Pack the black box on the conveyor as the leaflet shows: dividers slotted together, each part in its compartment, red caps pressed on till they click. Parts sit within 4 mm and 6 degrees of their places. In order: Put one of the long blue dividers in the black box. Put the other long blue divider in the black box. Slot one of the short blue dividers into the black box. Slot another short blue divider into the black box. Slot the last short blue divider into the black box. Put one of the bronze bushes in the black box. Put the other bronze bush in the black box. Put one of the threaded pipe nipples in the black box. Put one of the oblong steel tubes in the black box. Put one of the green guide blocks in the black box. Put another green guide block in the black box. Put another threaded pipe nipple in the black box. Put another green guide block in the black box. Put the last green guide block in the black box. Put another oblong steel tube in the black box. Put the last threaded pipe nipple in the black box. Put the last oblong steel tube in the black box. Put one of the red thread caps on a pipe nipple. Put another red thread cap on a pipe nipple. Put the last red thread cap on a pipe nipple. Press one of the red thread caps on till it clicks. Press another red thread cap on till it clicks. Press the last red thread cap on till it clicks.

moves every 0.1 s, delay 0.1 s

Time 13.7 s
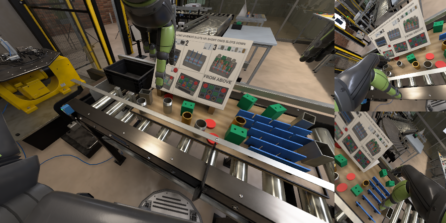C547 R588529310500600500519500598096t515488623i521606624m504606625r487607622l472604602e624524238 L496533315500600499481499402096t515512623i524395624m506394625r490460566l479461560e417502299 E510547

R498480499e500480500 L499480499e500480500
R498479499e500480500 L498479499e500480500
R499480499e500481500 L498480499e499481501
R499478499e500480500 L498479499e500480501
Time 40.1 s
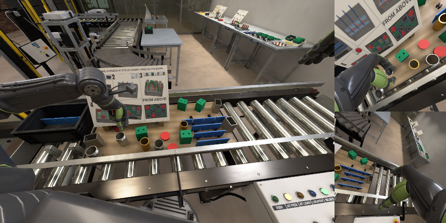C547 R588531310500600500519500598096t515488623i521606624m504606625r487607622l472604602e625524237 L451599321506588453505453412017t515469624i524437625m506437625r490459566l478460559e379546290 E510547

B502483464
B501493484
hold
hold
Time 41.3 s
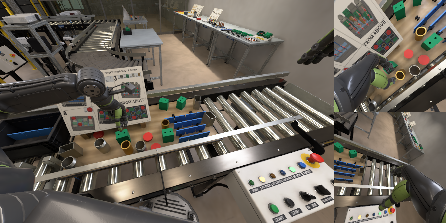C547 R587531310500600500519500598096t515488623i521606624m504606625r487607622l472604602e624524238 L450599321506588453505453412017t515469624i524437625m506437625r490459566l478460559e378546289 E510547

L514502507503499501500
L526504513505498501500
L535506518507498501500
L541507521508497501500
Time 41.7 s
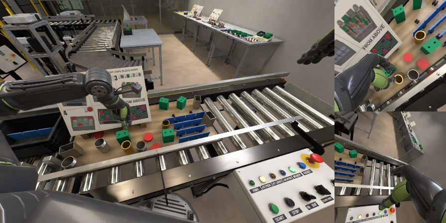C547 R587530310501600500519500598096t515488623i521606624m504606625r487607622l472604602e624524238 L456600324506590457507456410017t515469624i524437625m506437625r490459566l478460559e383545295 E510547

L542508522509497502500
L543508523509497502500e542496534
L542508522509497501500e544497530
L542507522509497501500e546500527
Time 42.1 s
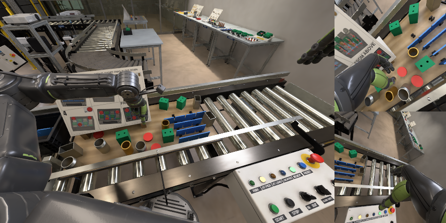C547 R587530310500600500519500598096t515488623i521606624m504606625r487607622l472604602e624524237 L474604334505594468511467406017t515469624i524437625m506437625r490459566l478460559e399544310 E510547

L542508523509497501500e547503524
L542508523509497501500e547502520
L542507523510497501500
L542508522510497502500
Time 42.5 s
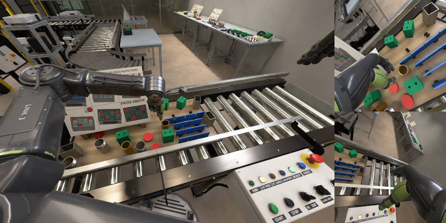C547 R587531310500600500519500598096t515488623i521606624m504606625r487607622l472604602e624524237 L490608343504597478516478404017t515469624i524437625m506437625r490459566l478460559e418545320 E510547

L542508522509497502500
L541508523509497501500
L540509522509497501500
L533514518508498501500e542508500
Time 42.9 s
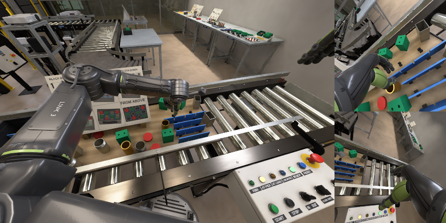C547 R587531310500600500519500598096t515488623i521606624m504606625r487607622l472604602e624524237 L511612354502600492521492403017t515469624i524437625m506437625r490459566l478460559e439547324 E510547

L523519513506499501500
L511518507
L504514503
L499509501
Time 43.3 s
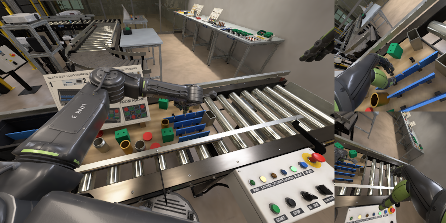C547 R587529310500600500519500598096t515488623i521606624m504606625r487607622l472604602e623523238 L522618361501600500523500403017t515469624i524437625m506437625r490459566l478460559e453550324 E510547

hold
hold
hold
hold
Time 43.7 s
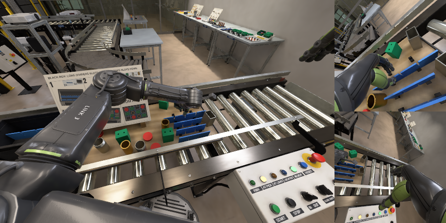C547 R587529310500600500519500598096t515488623i521606624m504606625r487607622l472604602e623523238 L522620361501600500523500403017t515469624i524437625m506437625r490459566l478460559e454552324 E510547

hold
L498499499
L497498499
hold
L499499499
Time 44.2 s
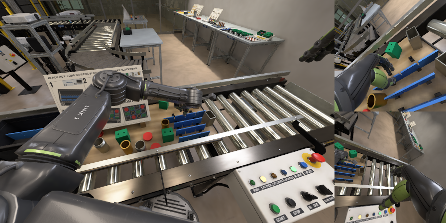C547 R587529310500600500519500598096t515488623i521606624m504606625r487607622l472604602e623523238 L522620361501600500523500403017t515469624i524437625m506437625r490459566l478460559e453552324 E510547

hold
hold
Re502497499 L499504499
L499509499499499499500
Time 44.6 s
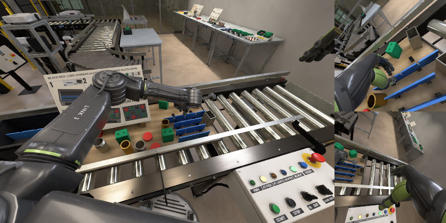C547 R587529310500600500519500598096t515488623i521606624m504606625r487607622l472604602e623523238 L522621361501600500523500403017t515469624i524437625m506437625r490459566l478460559e453552324 E510547

L499514500
L499519499499500500500
L499513499
L499507499
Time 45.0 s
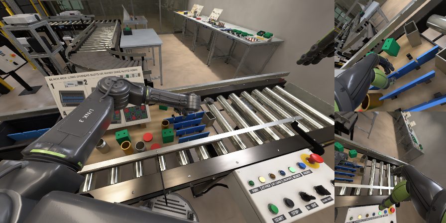C547 R587531310500600500519500598096t515488623i521606624m504606625r487607622l472604602e624524237 L522629361501600499524498403017t515469624i524437625m506437625r490459566l478460559e454557324 E510547

hold
hold
Lt500496500i500504500m500505500
hold
Lt500496500i500504500m500505500
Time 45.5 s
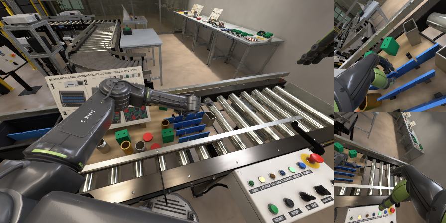C547 R587531310500600500519500598096t515488623i521606624m504606625r487607622l472604602e624524237 L522630361501600499524499403017t515469624i524437625m506437625r490459566l478460559e455558324 E510547

Lt500496500i500504500m500505500
Li500504500m500505500
Lt500496500i500504500m500505500
Lt500496500i500505500m500505500
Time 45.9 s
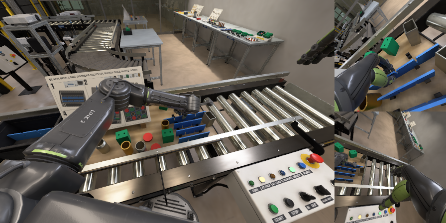C547 R587531310500600500519500598096t515488623i521606624m504606625r487607622l472604602e624524237 L522630361501600499524499403005t515463624i524443625m506444626r490459566l478460559e455558324 E510547

Lt500501500i500505500m500500499
Lt500498499i500501500m500502499
Lt501492498i499501499m500504498
Lt501486495i499503498m500506497r500500497l501500498
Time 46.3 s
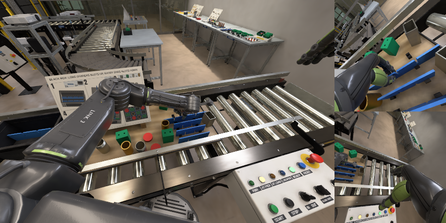C547 R587531310500600500519500598096t515488623i521606624m504606625r487607622l472604602e624524237 L522630361501600499524499403003t515464625i524447626m506446625r490459566l478460559e455558324 E510547

Lt501485495i498505498m500507497
Ll501499497
Li498506498m499508497r500500497
Lm499508496l500500498
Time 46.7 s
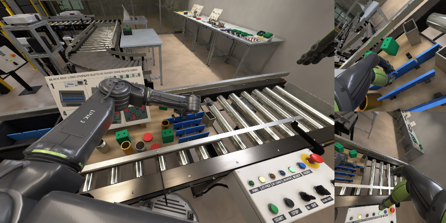C547 R587531310500600500519500598096t515488623i521606624m504606625r487607622l472604602e624524237 L522630361501600499524499403000t515462624i523446625m507446626r490459563l479460557e455558324 E510547

Lr500500497l500500498
hold
Lr500499497l500499498
L499497499
L499494499
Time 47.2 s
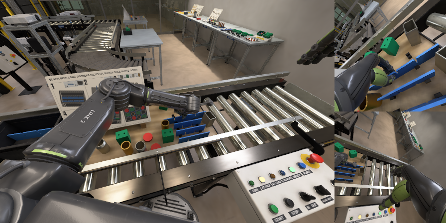C547 R587531310500600500519500598096t515488623i521606624m504606625r487607622l472604602e624524237 L522630361501600499524499403000t515462624i523446625m507447625r490459559l479459554e455558324 E510547

L498484499r500499498l500499498
L498473499
L498460499e496477500
L497453497499500500500r499499499l500500499e495472500
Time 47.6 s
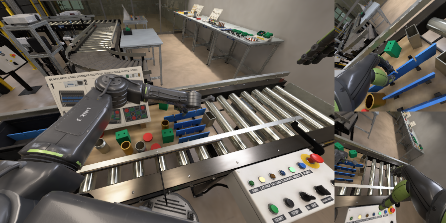C547 R587531310500600500519500598096t515488623i521606624m504606625r487607622l472604602e624524237 L522622361501600499524499403000t515462624i523446625m507447625r490458557l478458552e454555324 E510547

L491454492498500499500e488475500
L483460485496501499500e478477499
L473469477494502499500
L466475471492502498500
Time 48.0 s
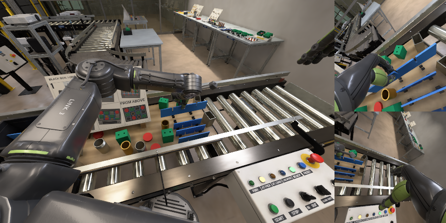C547 R587531310500600500519500598096t515488623i521606624m504606625r487607622l472604602e623523237 L517604357502600495522495403000t515462624i523446625m507447625r490457556l478458551e447543324 E510547

L461479467491502498500
L460481466490502498500
L463481467490503498500
L466483470491503499500e464491489
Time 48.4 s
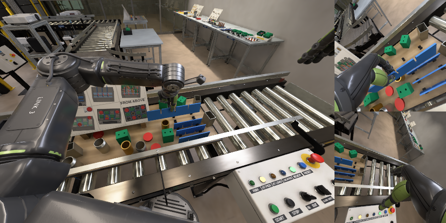C547 R587530310500600500519500598096t515488623i521606624m504606625r487607622l472604602e624524238 L502595343505598483519483403000t515462624i523446625m507447625r490457556l478458551e429539322 E510547

L474487477493502499500
L482491485495501499500
L491496492
hold
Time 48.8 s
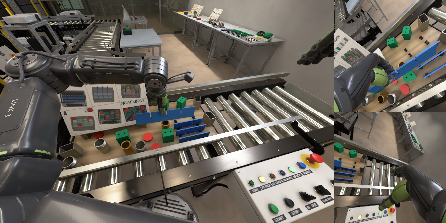C547 R587531310500600500519500598096t515488623i521606624m504606625r487607622l472604602e624524237 L492590335506597475516475405000t515462624i523446625m507447625r490457556l478458551e417537319 E510547

hold
hold
hold
B500500501
B500501508
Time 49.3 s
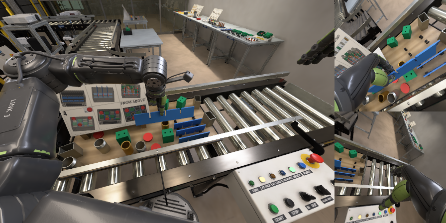C547 R587531310500600500519500598096t515488623i521606624m504606625r487607622l472604602e624524237 L492590334506597475516474405000t515462624i523446625m507447625r490457556l478458551e416537318 E510547

B499504520
B499507535
B498510548
B497512559
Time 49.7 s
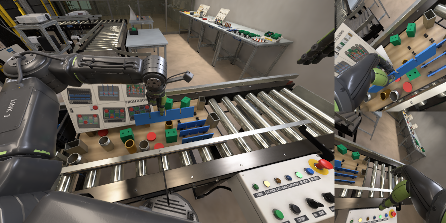C547 R587531310500600500519500598096t515488623i521606624m504606625r487607622l472604602e623524238 L491590334505597475516474405000t515462624i523446625m507447625r490457556l478458551e415537318 E510547

B497514567
B497515573
Li500505498m498508496 B497515575
B497514572
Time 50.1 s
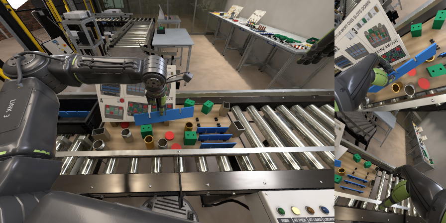C547 R587531310500600500519500598096t515488623i521606624m504606625r487607622l472604602e624524237 L492591334506597475516474405000t515462624i523446625m507447625r490457556l478458551e416537318 E510547

B497513568
B497512560
B498510549
B499507536
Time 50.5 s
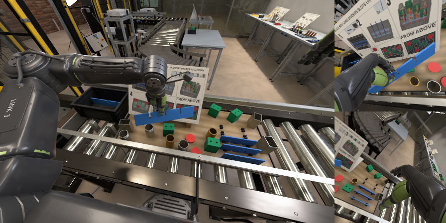C547 R587531310500600500519500598096t515488623i521606624m504606625r487607622l472604602e623524240 L492590334506597475516474405000t515462624i524446625m505447625r490457556l478458551e414537316 E510547

B499504522
hold
hold
hold
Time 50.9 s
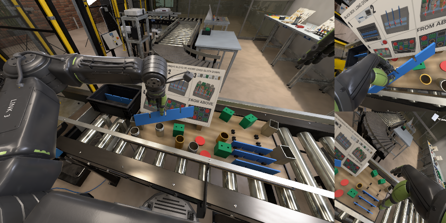C547 R587531310501600500519500598096t515488623i521606624m504606625r487607622l472604602e625524237 L492591334506597475516474405000t515462624i524446625m505447625r490457556l478458551e417537318 E510547

Lt500488496m500507497
hold
hold
L490499499
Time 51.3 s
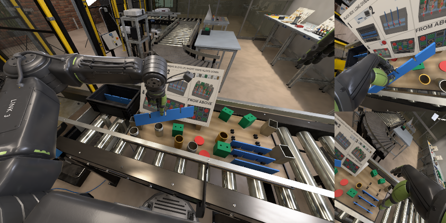C547 R587531310500600500519500598096t515488623i521606624m504606625r487607622l472604602e624524237 L492590334505597475516474405000t515462624i524446625m505447625r490457556l478458551e416537318 E510547

L481499499500501500500
L467499500500502500500
L456499500500502500500
L448499500500502500500
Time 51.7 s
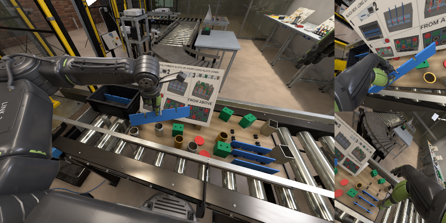C547 R587531310500600500519500598096t515488623i521606624m504606625r487607622l472604602e624524237 L484590334505597475515474404000t515462624i524446625m505447626r490457556l478458551e409538315 E510547

L445499499500503500500
L445499500499503500500
L445499500499503501500e460508461
L445499500500503501500e463509458
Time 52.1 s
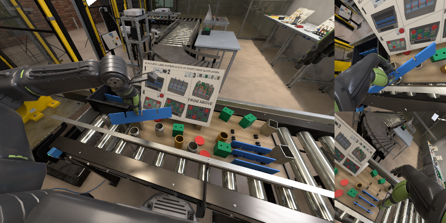C547 R587531310500600500519500598096t515488623i521606624m504606625r487607622l472604602e624524237 L465591335504597475511474404000t515462624i524446625m505447626r490457556l478458551e389542302 E510547

L447499501e467511458
L450500506501502500500e476509463
L455501514502503501500
L463503526503503501500
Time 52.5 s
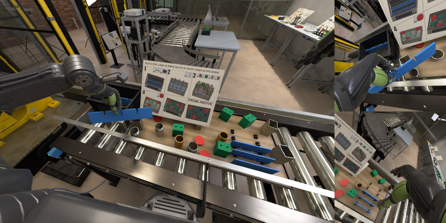C547 R587531310500600500519500598096t515488623i521606624m504606625r487607622l472604602e624524238 L440591337503597475508475404000t515462624i524446625m505447626r490457556l478458551e375546285 E510547

L470504537505502501500
L474506543506502501500
L476506546506503501500
L476506546507503500500
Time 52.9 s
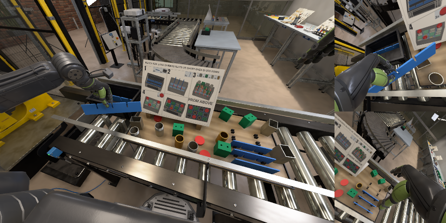C547 R587530310500600500519500598096t515488623i521606624m504606625r487607622l472604602e624524238 L426592352501598480504480402000t515462624i524446625m505447626r490457556l478458551e374548282 E510547

L476506546507503500500
L477506545507502501500
L477506546507502501500
L478505544507502500500
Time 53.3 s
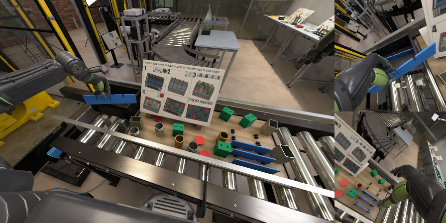C547 R587530310501600500519500598096t515488623i521606624m504606625r487607622l472604602e624524238 L416596373501599489500489401000t515462624i524446625m505447626r490457556l478458551e377549288 E510547

L480505542506502500500e514500519
L486503531505502501500
L491501520504501501500
L497500509
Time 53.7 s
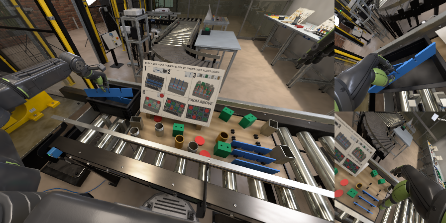C547 R587531310501600500519500598096t515488623i521606624m504606625r487607622l472604602e625524237 L407599390500600496497496400000t515462624i524446625m505447626r490457556l478458551e382549295 E510547

hold
L501498499501500500500
hold
L501499499501500500500t499488496i498506498m500508496
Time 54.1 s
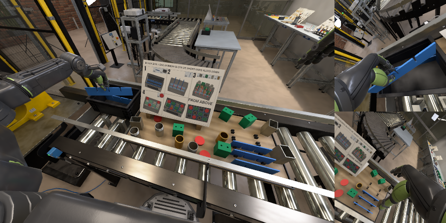C547 R587531310500600500519500598096t515488623i521606624m504606625r487607622l472604602e624524237 L406599393500600498497498400000t515462624i524446625m505447626r490457556l478458551e383550296 E510547

L502500499502502499500
L501502498503504498500
L501507498504506498500
L502513498505508498500
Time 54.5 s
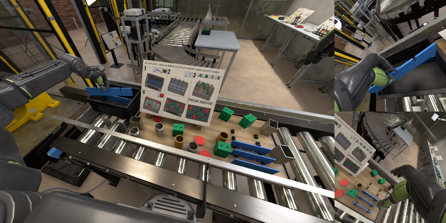C547 R587531310500600500519500598096t515488623i521606624m504606625r487607622l472604602e624524237 L406600393501600500494501400000t515462624i523446625m506447625r490457556l478458551e382551295 E510547

L501518499504511498500
L501520501502513499500
L501522502501514500500
L502524502500514500500
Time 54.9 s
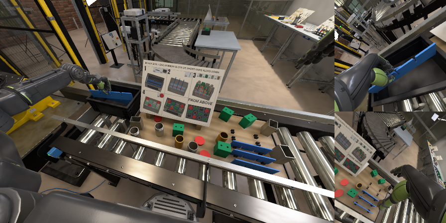C547 R587531310501600500519500598096t515488623i521606624m504606625r487607622l472604602e625524237 L407607393504600505479506402000t515462624i523446625m506447625r490457556l478458551e381554294 E510547

L501529500500510500500
L501534499500505500500
L500531499500502500500e506511505
L500526499e506508506
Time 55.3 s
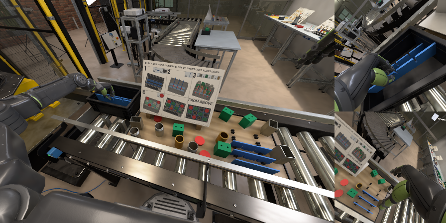C547 R587531310500600500519500598096t515488623i521606624m504606625r487607622l472604602e624524237 L407618394505600504465506407000t515462624i523446625m506447625r490457556l478458551e384560297 E510547

L500515499
L501508498
hold
hold
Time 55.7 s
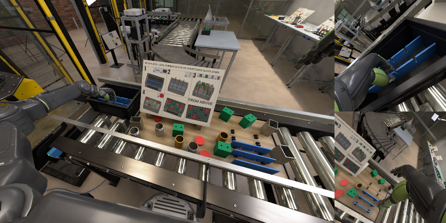C547 R587531310501600500519500598096t515488623i521606624m504606625r487607622l472604602e625524237 L407629394505600504464506407000t515462624i523446625m506447625r490457556l478458551e385563298 E510547

L500498499
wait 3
L500499499
L500500499500499500500
L501501498499499500500
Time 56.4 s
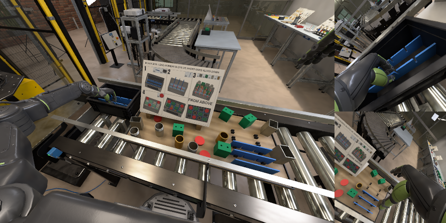C547 R587531310500600500519500598096t515488623i521606624m504606625r487607622l472604602e625524237 L407629394505600504464506407000t515462624i523446625m506447625r490457556l478458551e385563298 E510547

L501501498
Lt500491497i500504498m500506496
Lt500497499i500501499m500502499
Lt500501500i500499500m500499500
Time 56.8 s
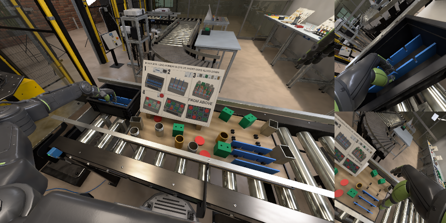C547 R587531310500600500519500598096t515488623i521606624m504606625r487607622l472604602e625524237 L407630394505600503465505406001t515462624i524446625m506447625r490457556l478458551e386563298 E510547

Lt500503500i500497500m500497500
Lt500505500i500495500m500495500
Lt500508500i500492500m500490500r500502503l501502502
Lt500504500m500492500r501503504l500501503
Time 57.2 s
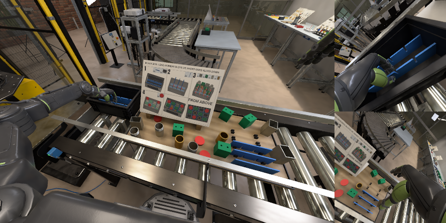C547 R587531310501600500519500598096t515488623i521606624m504606625r487607622l472604602e625524237 L407630394505600503465505406008t515466624i524442625m506443625r490457556l478458551e386563298 E510547

Lm500495500r500502506l501502506
Li500499500m500499500l500501504
Lr500500503
Lr500500502l500500502
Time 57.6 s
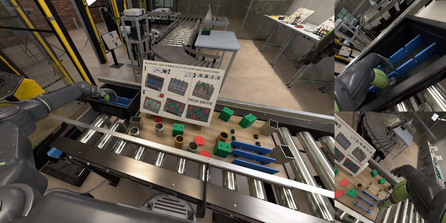C547 R587531310501600500519500598096t515488623i521606624m504606625r487607622l472604602e625524237 L407630394505600503465505406018t515470624i524437625m506437625r490460562l478460556e386563298 E510547

Lr500500502
Lr500500502
Lr500500502l501500502
Lr500500502
L501499499
L502499499
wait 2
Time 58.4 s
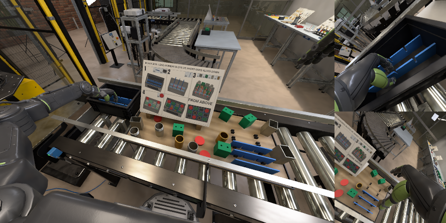C547 R587531310501600500519500598096t515488623i521606624m504606625r487607622l472604602e625524237 L407630394505600503465505406018t515469624i524437625m506437625r490460566l479461560e386563298 E510547

hold
L500490498
L500480498
L500466499
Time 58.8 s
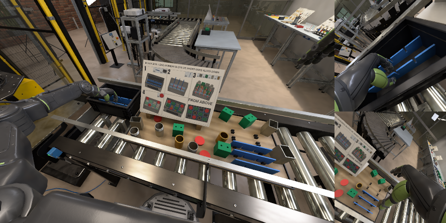C547 R587531310501600500519500598096t515488623i521606624m504606625r487607622l472604602e625524237 L407628394505600503465505407017t515469624i524437625m506437625r490460566l479461560e385563298 E510547

L502456498
L509455494500498500500
L518463488500497500500
L530476480500496500500
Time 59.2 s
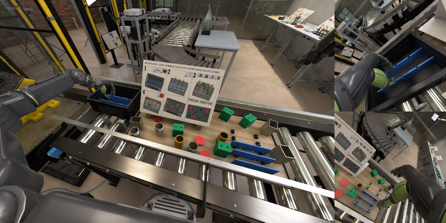C547 R587531310501600500519500598096t515488623i521606624m504606625r487607622l472604602e625524237 L410611392505600504467505406017t515469624i524437625m506437625r490460566l479461560e383557295 E510547

L540487474499495500500e492490491
L547492471499494499500e495492493
L548494470499494499500e498495497
L549496469499494500500e501498502
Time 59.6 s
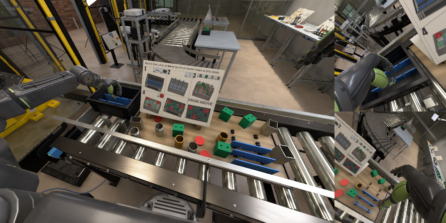C547 R587531310501600500519500598096t515488623i521606624m504606625r487607622l472604602e625524237 L427606381504600504474505404017t515469624i524437625m506437625r490460566l479461560e379553291 E510547

L547495470499494500500e505498507
L548494470499493500500e508496511
L548494470499493500500
L548495470499494500500
